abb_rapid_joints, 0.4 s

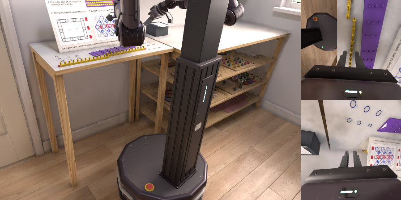R joints -28 22 12 125 -38 -41 37, 450 -257 917, 70 17 -70, -25 97 0, 14. L joints -4 -2 -32 105 -17 -103 -47, 356 2 851, 0 0 -100, 100 -10 0, 26. Torso joints 801. Base. Camera -565 760 1216, 58 -63 -51, -71 -70 7
T_ROB_R: MoveAbsJ [-27.6,22.5,12.3,124.6,-38.3,-41.1,36.6], vmax, fine, tool0;
T_ROB_R: g_MoveTo 13.8;
T_ROB_L: MoveAbsJ [-4.3,-1.5,-32.3,105.3,-17.1,-102.7,-46.8], vmax, fine, tool0;
T_ROB_L: g_MoveTo 26.1;
Set_torso [801.3];
Set_base [0.0,0.0,0.0];

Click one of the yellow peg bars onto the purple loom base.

T_ROB_R: MoveAbsJ [-27.7,22.5,12.4,124.7,-38.3,-41.1,36.6], vmax, fine, tool0;
T_ROB_L: MoveAbsJ [-4.3,-1.5,-32.2,105.0,-17.1,-102.4,-46.9], vmax, fine, tool0;
Set_base [0.1,0.0,0.0];
